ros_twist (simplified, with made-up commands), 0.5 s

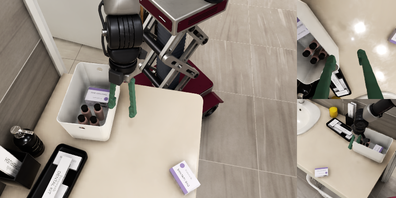R 496 362 178, 17 9 -98, -50 87 -1, 54. Camera 644 715 794, -31 -45 -83, -83 56 0

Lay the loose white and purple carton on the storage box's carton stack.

twist: {linear: {x: -0.047, y: 0.160, z: -0.069}, angular: {x: 0.01, y: 0.02, z: 0.69}}
gripper: {position: 0.068}
